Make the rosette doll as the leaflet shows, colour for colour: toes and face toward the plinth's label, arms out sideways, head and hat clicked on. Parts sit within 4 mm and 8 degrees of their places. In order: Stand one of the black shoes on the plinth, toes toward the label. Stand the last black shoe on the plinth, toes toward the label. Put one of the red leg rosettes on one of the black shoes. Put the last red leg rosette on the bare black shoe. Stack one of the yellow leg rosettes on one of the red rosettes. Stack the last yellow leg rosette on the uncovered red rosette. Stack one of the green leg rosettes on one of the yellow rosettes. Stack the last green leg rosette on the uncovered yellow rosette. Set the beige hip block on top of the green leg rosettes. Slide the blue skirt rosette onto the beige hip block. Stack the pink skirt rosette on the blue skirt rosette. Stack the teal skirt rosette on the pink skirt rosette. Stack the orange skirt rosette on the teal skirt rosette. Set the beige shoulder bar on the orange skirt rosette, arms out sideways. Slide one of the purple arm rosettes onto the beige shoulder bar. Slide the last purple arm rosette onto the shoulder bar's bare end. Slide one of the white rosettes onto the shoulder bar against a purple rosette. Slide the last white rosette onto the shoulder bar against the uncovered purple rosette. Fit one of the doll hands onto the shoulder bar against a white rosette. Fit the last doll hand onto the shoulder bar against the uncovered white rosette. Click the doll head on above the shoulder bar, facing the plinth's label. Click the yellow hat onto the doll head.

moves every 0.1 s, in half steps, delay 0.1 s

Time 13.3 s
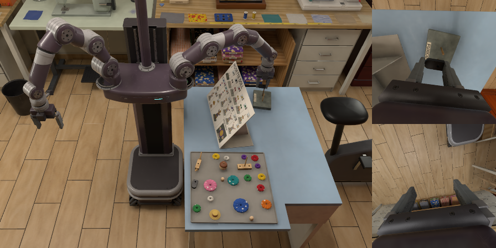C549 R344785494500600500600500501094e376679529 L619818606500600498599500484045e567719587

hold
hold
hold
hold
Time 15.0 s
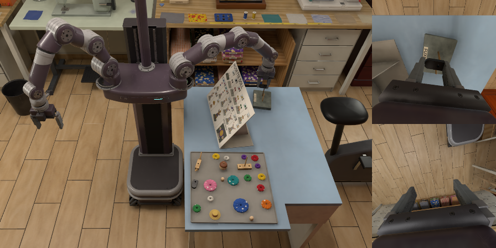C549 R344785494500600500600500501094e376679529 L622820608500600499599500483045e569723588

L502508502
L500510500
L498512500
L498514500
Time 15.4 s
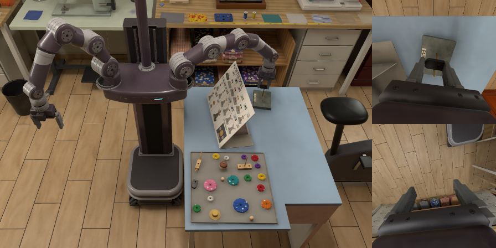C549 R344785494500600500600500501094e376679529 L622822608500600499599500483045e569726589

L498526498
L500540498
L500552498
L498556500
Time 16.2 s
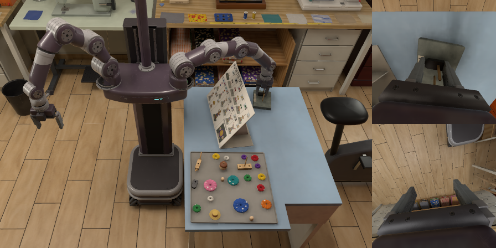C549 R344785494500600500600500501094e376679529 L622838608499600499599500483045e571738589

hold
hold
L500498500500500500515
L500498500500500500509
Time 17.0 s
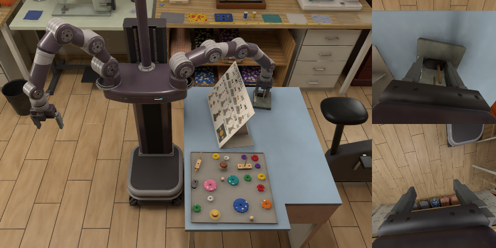C549 R344785494500600500600500501094e376679529 L622838608500600499599500483054e571738589

L498468498
L496440493500496500500
L492418481500490500500
L482406461500482500500
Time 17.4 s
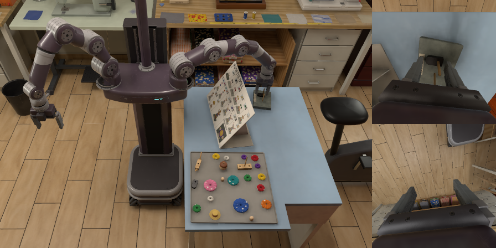C549 R344785494500600500600500501094e376679529 L622827607500600499599500486054e570728588

L474404442500472502500
L467406429500466502500
L466412423498464502500
L465414421498462502500
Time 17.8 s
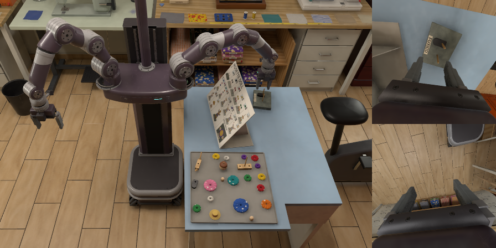C549 R344785494500600500600500501094e376679529 L617811595501600500600499505054e564708580

L465414421498460502500
L465416421498460502500
L465416421498462500500
L463416420498460500500
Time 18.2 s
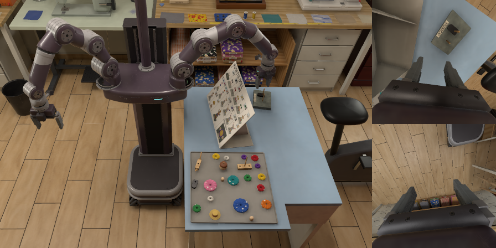C549 R344785494500600500600500501094e376679529 L610791578501600500594499535054e555692570

L461418418498458502497
L458424417498456502500
L456430413496452503500
L449440410496446503500
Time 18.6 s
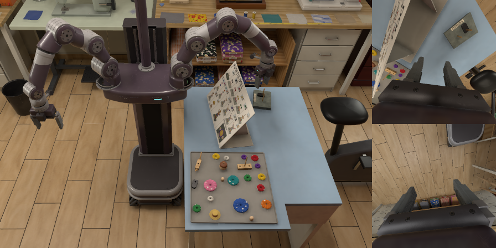C549 R344785494500600500600500501094e376679529 L601776560502600500578499563051e543681561

L443452410498442502500
L434466409498438502500
L428480409496434503500
L424498409496432503500
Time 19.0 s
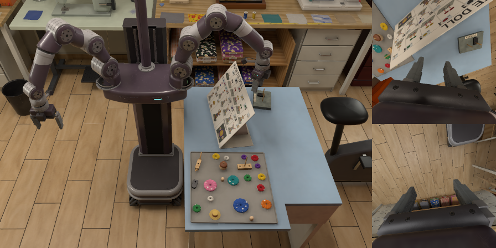C549 R344785494500600500600500501094e376679529 L591769544501600500549499587051e531675554

L421514412496432503500
L421528416496434503500
L424536418498436502500
L426544419498440502500
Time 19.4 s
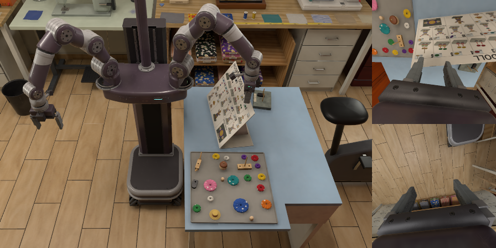C549 R344785494500600500600500501094e376679529 L573773524501600500498500600051e524673548

L426550419496446501500
L429554421496450501500
L431556422496452503500
L433562424496456503500
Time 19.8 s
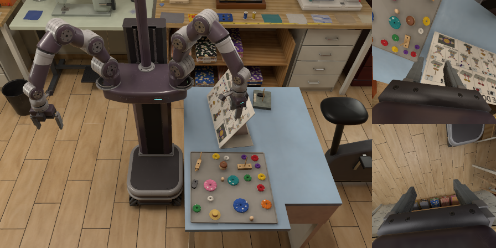C549 R344785494500600500600500501094e376679529 L560783510501600500466500594051e523676539

L438566425498460502497
L438568425498462502497e505536425
L438570425496462501500e501540424
L440570427496464501500e495546426
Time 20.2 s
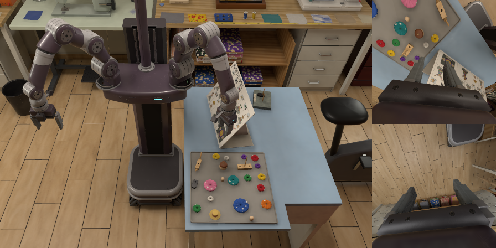C549 R344785494500600500600500501094e376678529 L548796494500600501441500580048e524684524

L438570427496464501500e489554425
L438570427498464500500e481556426
R500498502 L438570427498464500500e478562425
L440570427496464503500
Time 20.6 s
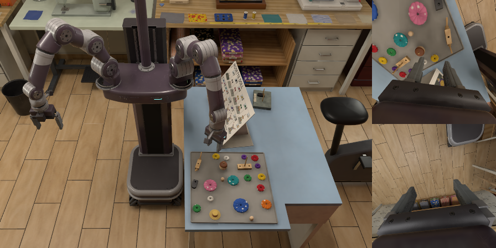C549 R344786494500600500600500501094e376679529 L535811478501600501422500562048e520695508

L442570428496464503500
L440570429498466500500
L443566432498470500500
L451558441496476501500
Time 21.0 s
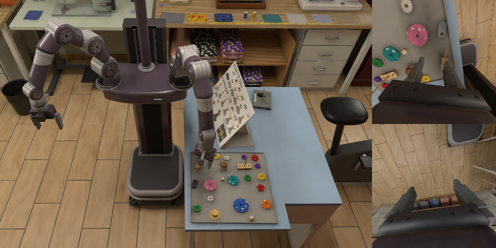C549 R344785494500600500600500501094e376679529 L522827461500600501408500539048e514710495

L462548453496484501500
L475534466498492500500
L486520480
L492508491
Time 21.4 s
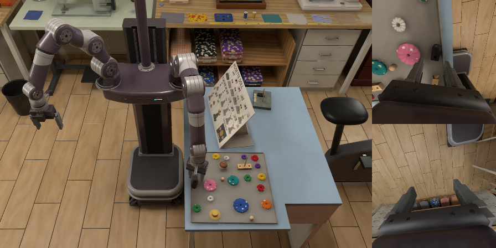C549 R344786494500600500600500501094e376679529 L517835454500600501405500532048e510719490

hold
hold
hold
hold
hold
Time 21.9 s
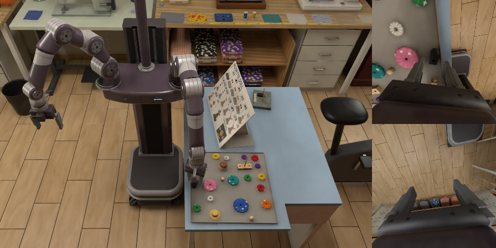C549 R344786494500600500600500501094e376679529 L516835453500600500405500532048e510719490

L503500504
hold
L503498504
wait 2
L500506502500498500493
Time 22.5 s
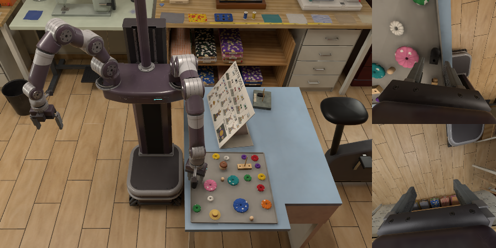C549 R344786494500600500600500501094e376679529 L516835454500600500405500532048e510719490

L500514502500496500488
L500522502
L500524502
L500520502
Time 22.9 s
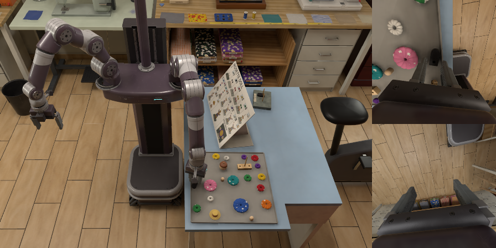C549 R344786494500600500600500501094e376679529 L516839454500600501405500531036e511723489

L502512500
L500506502
hold
L500498502
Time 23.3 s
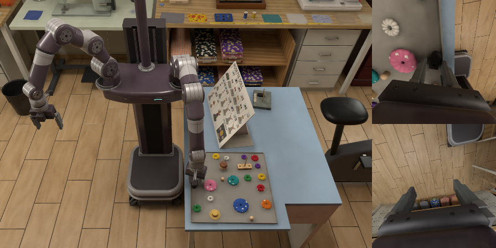C549 R344786494500600500600500501094e376679529 L516842454500600500405500531036e511724488

hold
L502498502500500500481
hold
L500498502
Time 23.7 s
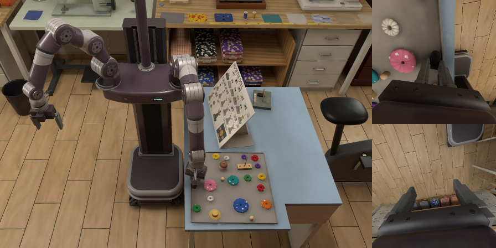C549 R344786494500600500600500501094e376679529 L516842454500600501405500531023e511724488

hold
L500492502
L500480502498500500490
L508460509498502500500
L521440522500506500500
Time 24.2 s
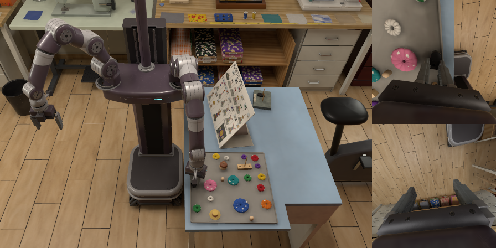C549 R344786493500600500600500501094e376679529 L517836454500600499405500532023e511720490

L539428539502510500500
L554424552502514500500
L564426562502518502500
L569432566502518500500
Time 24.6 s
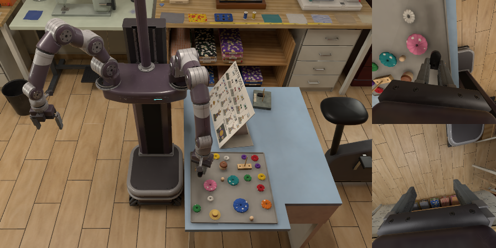C549 R344786494500600500600500501094e376679529 L526823463500600499408500540023e517706499

L571434567502518500500
L569436567502520500500
L569436567502520500500
L569436567502520498500
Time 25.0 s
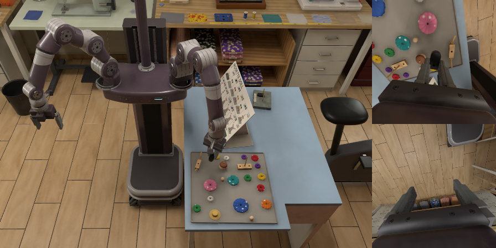C549 R344786494500600500600500501094e376679529 L542808478500600499416501554023e524694511

L569434569502520498500
L569436569502520500500
L569434569502522500500
L565436570502522498500
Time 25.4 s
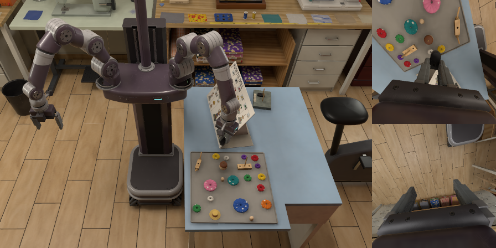C549 R344785494500600500600500501094e376679529 L556795492500600498425501566023e528684525

L564436573504522497500
L564436575504524497500
L562436575502524498500
L562434575502524498500
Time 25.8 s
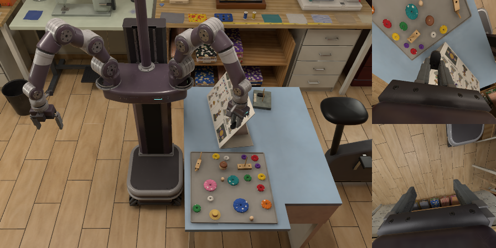C549 R344785494500600500600500501094e376679529 L569781507501600498437503577023e528677537

L561434579503526495500
L559436580503526495500
L558442582504528497500
L560452586504530497500
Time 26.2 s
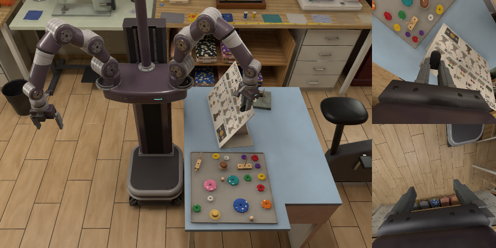C549 R344785494500600500600500501094e376679529 L579770521503600498451503587023e527673547

L564468591504530497500
L564486595504530497500
L564506595504530497500
L564524593502528500500
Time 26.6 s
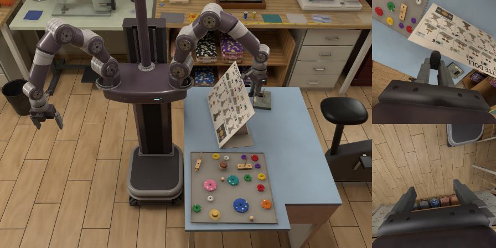C549 R344785494500600500600500501094e376679529 L593767542504600498473503596023e532674554

L559542590502526500500
L556556584504526499500
L551566579504524499500
L548572576504522499500
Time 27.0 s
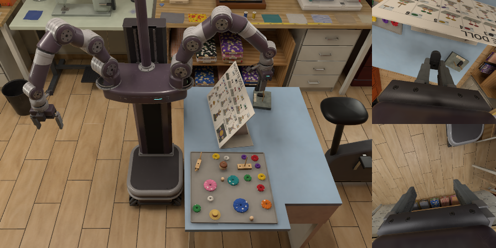C549 R344785494500600500600500501094e376679529 L603777557503600498488502599023e544682560

L546576574502520500500
L546576572502520500500
L546580572502520500500
L545580570502520500500
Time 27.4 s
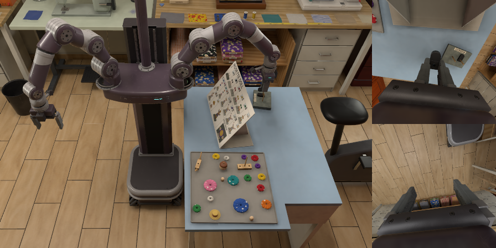C549 R344785494500600500600500501094e376679529 L613793571501600498503502600023e557694567

L545582568502518500500
L542580565504516499500
L536576556504514499500
L529566543
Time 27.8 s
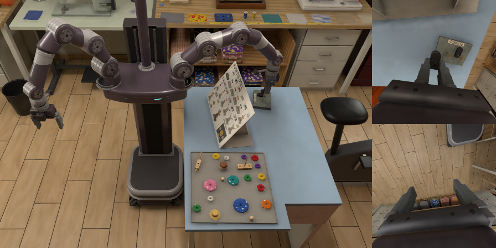C549 R344785494500600500600500501094e376679529 L622811585500600499515501599023e567710574

L521550530500504498500
L512532518500502498500
L504518509
hold
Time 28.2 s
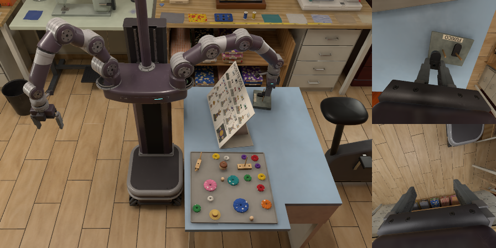C549 R344785494500600500600500501094e376679529 L625817589500600499516501599023e570719577

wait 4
L498498498
hold
L498498498
hold
hold
hold
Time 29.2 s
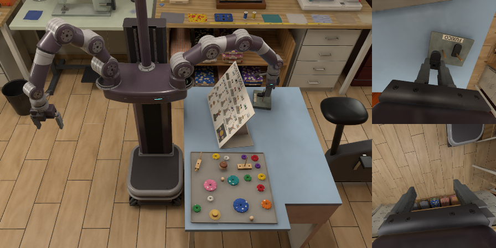C549 R344785494500600500600500501094e376679529 L624818588501600499516501599023e570719577

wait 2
L496500509
L492502520
L490506531
L490506533
L491504526
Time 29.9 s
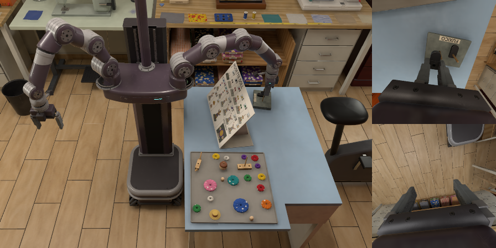C549 R344785494500600500600500501094e376679529 L623819593501600499516501599023e570719580

L493504518
L495506507
L498510502
L498512500
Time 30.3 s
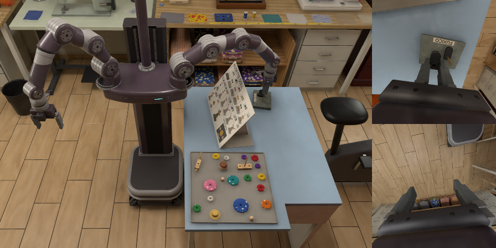C549 R344785494500600500600500501094e376679529 L622820596501600499516501599023e570721582

L498516500
L500526498
L500540498
L498552498
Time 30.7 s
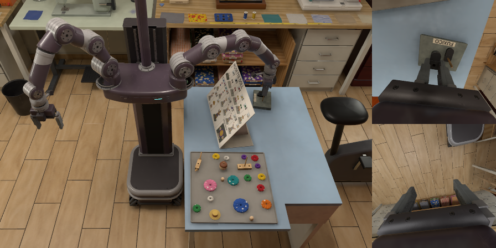C549 R344785494500600500600500501094e376679529 L622827596500600499516501599023e571725582

L498556500
L500546500
L500532500
L498514500
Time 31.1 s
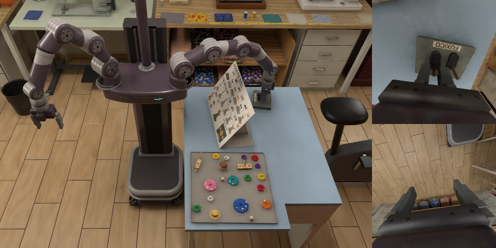C549 R344785494500600500600500501094e376679529 L623836596500600499516501599023e572733583

hold
hold
L498498498
L498498498500500500515
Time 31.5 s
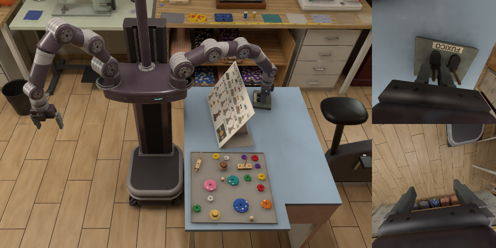C549 R344785494500600500600500501094e376679529 L622837596501600499516501599023e572733583

L500498498500500500509
L500498500
hold
L498496500
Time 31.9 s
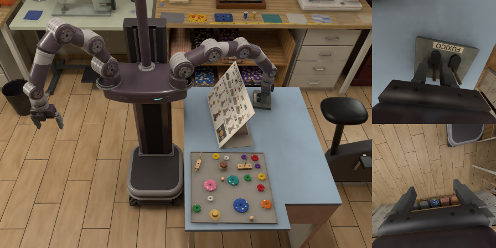C549 R344785494500600500600500501094e376679529 L623837596500600499516501599032e572734583

L498486500
L498470500
L498442498
L498418492
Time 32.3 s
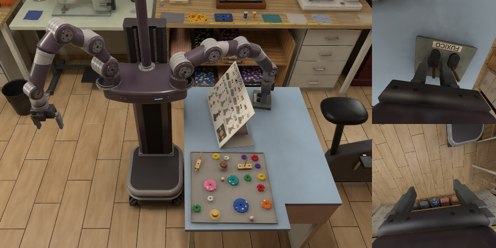C549 R344785494500600500600500501094e376679529 L622833596501600499516501599032e571728582

L499410467500504500500
L500414439500506502504
L498432413500508502500
L499450398500510502505
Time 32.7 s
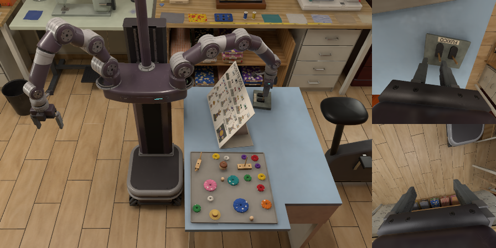C549 R344785494500600500600500501094e376679529 L623816588501600500519500598036e569714575

L498462390500512502500
L499466388500512500500
L495468387500512500500
L491468387500512500505
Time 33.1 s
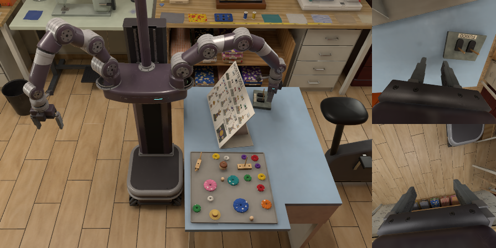C549 R344785494500600500600500501094e376679529 L623808566501600501527499596039e567708562

L488466390500512500500
L484462391498512498500
L478460394498512498500
L474458395500512498505
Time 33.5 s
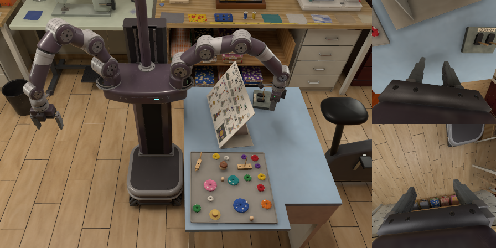C549 R344785494500600500600500501094e376679529 L620801543502600501535498594044e563703550

L469456398500512500500
L465458397498512500503
L466470397498512498500
L466486393497512496500
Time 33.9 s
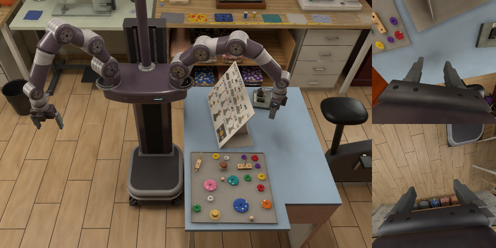C549 R344785494500600500600500501094e376679529 L614793522503600501543498590052e557698539

L468504392495512495500
L470520394495512495505
L473536397493512495500
L476548401493510495500
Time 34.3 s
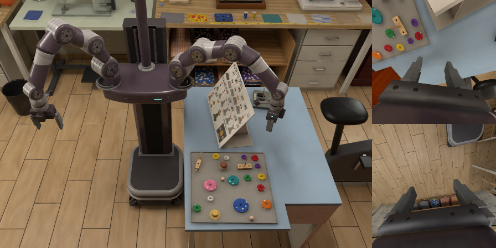C549 R344785494500600500600500501094e376679529 L607796497507600498551498586057e554701528

L476558405493510495500
L479566406493508493503
L482568412493508493500
L482572414493508493500
